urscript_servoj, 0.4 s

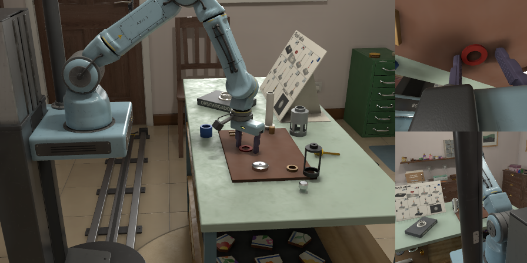R joints 1 48 -13 108 15 30 -82, 544 -89 23, -1 0 -100, 69 -73 -1, 57. Torso joints 538. Base. Camera 328 -1369 612, 6 92 -39, 100 -7 -1
servoj([0.0169, 0.8440, -0.2280, 1.8896, 0.2603, 0.5315, -1.4230])
rq_move(53)
set_torso([0.538])
set_base([0.000, 0.000, 0.0000])

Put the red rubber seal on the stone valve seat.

servoj([0.0233, 0.8416, -0.2222, 1.8948, 0.2714, 0.5174, -1.4203])
rq_move(113)
